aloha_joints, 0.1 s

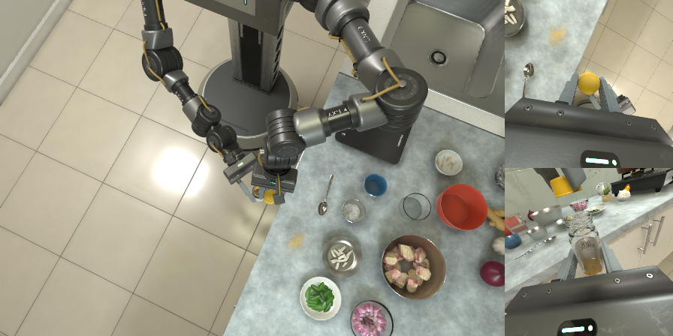R joints 42 -15 -71 59 2 -9 -145, 561 318 36, 50 85 -14, 86 -51 0, 42. L joints 109 47 -111 109 -74 -9 -16, 571 353 138, 34 8 -94, 23 -97 0, 38. Torso joints 736. Camera 740 381 1101, -22 -11 -97, -42 91 0
[1.907, 0.815, -1.932, 1.895, -1.293, -0.164, -0.284, 0.35, 0.726, -0.259, -1.241, 1.030, 0.035, -0.158, -2.531, 0.38, 0.736]

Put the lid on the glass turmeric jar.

[1.986, 0.713, -2.052, 2.033, -1.264, -0.160, 0.031, 0.28, 0.725, -0.260, -1.241, 1.026, 0.036, -0.155, -2.531, 0.32, 0.737]
